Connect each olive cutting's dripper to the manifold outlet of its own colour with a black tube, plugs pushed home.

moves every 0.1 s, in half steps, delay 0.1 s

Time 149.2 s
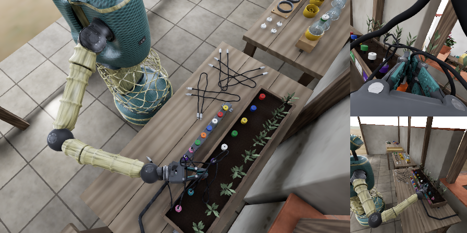C566 R511736285600501499499498400006e342740330

hold
hold
R518510516
R520514517
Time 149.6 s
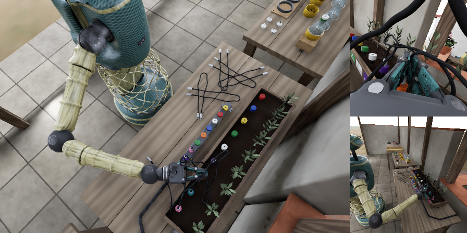C566 R511736285600500500500499400006e342740330

R522518518503498502500
R520522517
R520528517504496505500
R520534517503496507500
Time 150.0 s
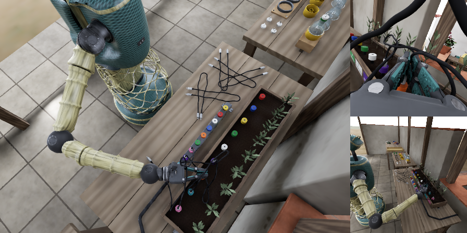C566 R511736285600501499499499400006e343739329

R520538517
R518540516504498505500
hold
hold
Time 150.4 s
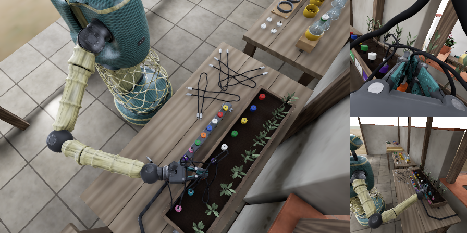C566 R511736285600502498499497400006e343739329

R518532516506496502500
R518524516507496500500e505522503
R518514516507496497500
R518508516505496496500
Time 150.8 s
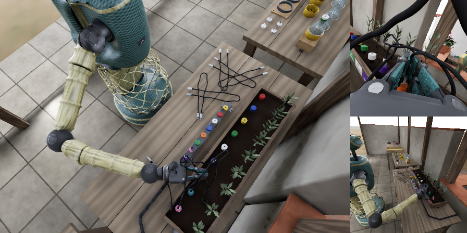C566 R511736285600501499499498400006e342739329

R518506516
hold
hold
R519510518
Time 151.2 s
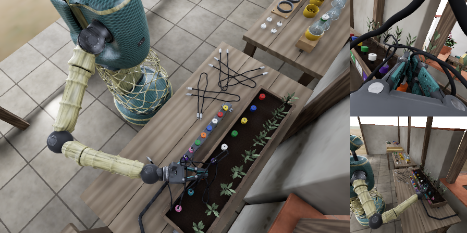C566 R511736285600500499499499400006e343739329

R520514520
R520520520503496502500
R522526518504496505500
R520532517504496508500
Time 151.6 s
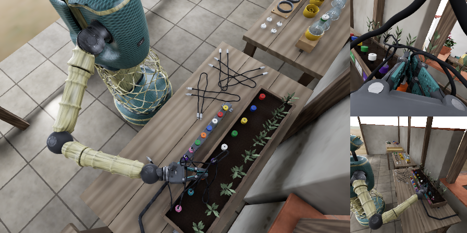C566 R511736285600500499499499400006e343739329

R520540517503498510500
R520544517
R520548517505496506500
hold
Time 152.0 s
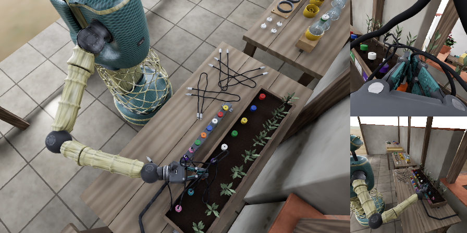C566 R511736285600502498499497400006e343737329

R518546516
R518536516508496503500
R518526516507496500500
R517516517507496497500
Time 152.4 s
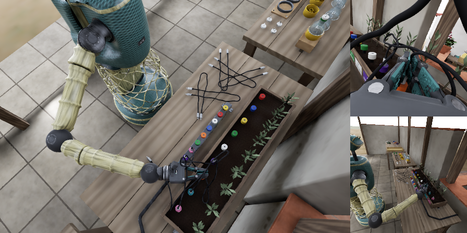C566 R511736285600502499499498400006e342738329

R517508517506496495500
R517506517
hold
hold
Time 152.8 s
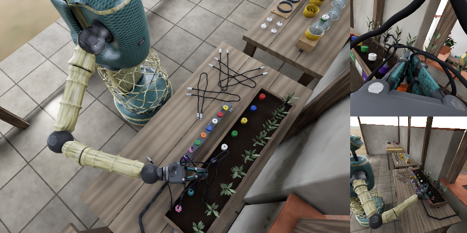C566 R511736285600500499499499400006e343739329

R517504517
R516502516
R511500513
R507498510
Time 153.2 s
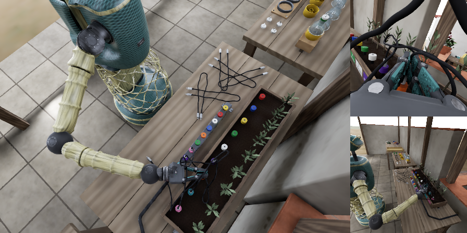C566 R511736285600500500500499400006e343739329

R505496506
R505496506
hold
hold
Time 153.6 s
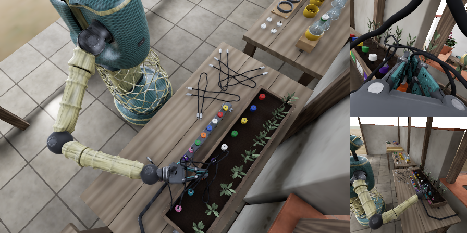C566 R511736285600500500500500400006e342739329

R504496505501498498516
hold
hold
R500500500
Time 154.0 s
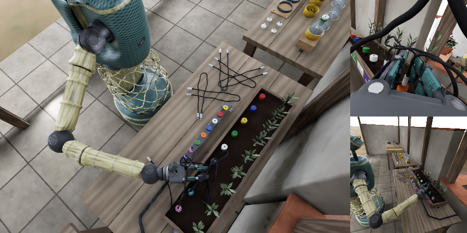C566 R511735286600500501501500400023e343740330

hold
hold
hold
hold
